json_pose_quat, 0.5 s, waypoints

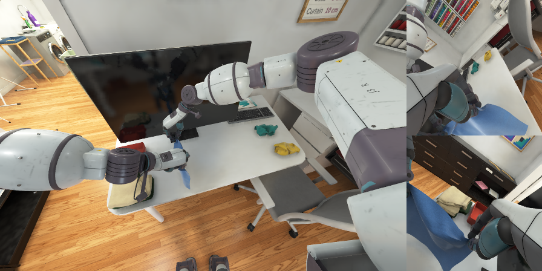R 609 101 518, 1 0 -100, -20 98 0, 0, tips 24 54 151, 32 71 155, 5 65 152. L 414 66 541, 32 -10 -94, -37 90 -22, 0, tips 17 -52 152, 30 -61 154, 6 -67 154. Base. Head -5 48. Camera 104 -6 1073, 67 -6 -74, -9 -100 0
{"right": {"position": [0.609, 0.101, 0.518], "rotation": [0.003, -0.098, 0.995, -0.002], "gripper": 0.000, "thumb": [0.024, 0.054, 0.151], "index": [0.032, 0.071, 0.155], "middle": [0.005, 0.065, 0.152]}, "left": {"position": [0.414, 0.066, 0.541], "rotation": [0.148, -0.204, 0.964, -0.085], "gripper": 0.000, "thumb": [0.017, -0.052, 0.152], "index": [0.030, -0.061, 0.154], "middle": [0.006, -0.067, 0.154]}, "base": [0.000, 0.000, 0.000], "head": [-0.086, 0.836]}

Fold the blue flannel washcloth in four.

{"right": {"position": [0.605, 0.124, 0.520], "rotation": [0.004, -0.098, 0.995, 0.000], "thumb": [0.026, 0.080, 0.138], "index": [0.029, 0.048, 0.145], "middle": [0.006, 0.059, 0.149]}, "left": {"position": [0.410, 0.091, 0.543], "rotation": [0.149, -0.206, 0.965, -0.072], "thumb": [0.025, -0.084, 0.137], "index": [0.028, -0.037, 0.143], "middle": [0.006, -0.058, 0.150]}, "base": [-0.001, 0.001, 0.001]}
